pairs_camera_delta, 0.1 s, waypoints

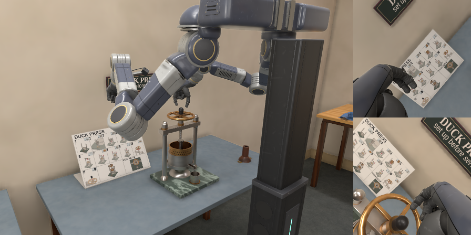R 25 -69 1371, -2 96 28, -80 -18 57, 29, tips 13 17 124, 16 78 125, 6 43 72, -10 40 64, -22 39 57. L -239 -37 1148, -2 96 29, 36 28 -89, 54, tips 15 -12 124, 24 -82 125, 6 -81 125, -10 -40 66, -21 -39 59. Base. Camera 740, 2 -96 -28

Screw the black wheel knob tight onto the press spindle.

R: position x=+1 y=-19 z=-5 rotation rx=+0.0 ry=-10.4 rz=-2.7 grip=-1 thumb thumb_x=+1 thumb_y=+0 thumb_z=+0 index index_x=+0 index_y=-2 index_z=+0 middle middle_x=+0 middle_y=+0 middle_z=+1 ring ring_x=+0 ring_y=+0 ring_z=+1 little little_x=+1 little_y=+0 little_z=+2 | L: position x=+0 y=+0 z=+0 rotation rx=-0.3 ry=+0.4 rz=-0.1 grip=-1 thumb thumb_x=-1 thumb_y=+2 thumb_z=+0 index index_x=+0 index_y=+0 index_z=+0 middle middle_x=+0 middle_y=-1 middle_z=+0 ring ring_x=+0 ring_y=+0 ring_z=-1 little little_x=+0 little_y=+0 little_z=+0 | base forward=+0 left=+0 turn_left=+0.1
